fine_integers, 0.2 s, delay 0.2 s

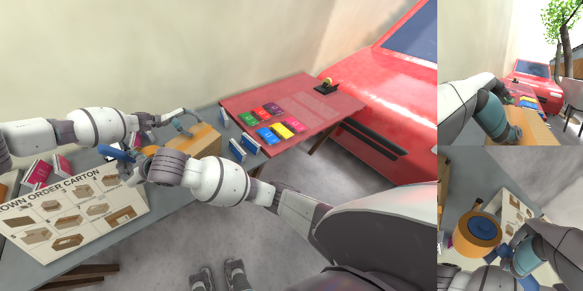R 479 225 332, 84 53 -5, -39 54 -75, 14, tips 31 41 153, 28 79 155, 6 71 152. L 689 -36 223, -37 -72 -59, -67 64 -36, 69, tips 24 -13 153, 30 -103 154, 6 -103 155. Base. Head -14 52. Camera 116 -18 770, 60 -15 -78, -25 -97 0
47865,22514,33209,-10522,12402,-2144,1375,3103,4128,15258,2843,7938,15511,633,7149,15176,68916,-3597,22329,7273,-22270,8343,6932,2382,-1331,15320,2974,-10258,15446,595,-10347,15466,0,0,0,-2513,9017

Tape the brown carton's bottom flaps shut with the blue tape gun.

48115,22337,33202,-10573,12359,-2213,17,1647,6308,14462,2948,6015,14909,636,6784,15045,68919,-3752,21592,7201,-22391,8551,7149,634,-1136,15156,2973,-10277,15447,597,-10342,15471,-3,0,1,-2532,9021
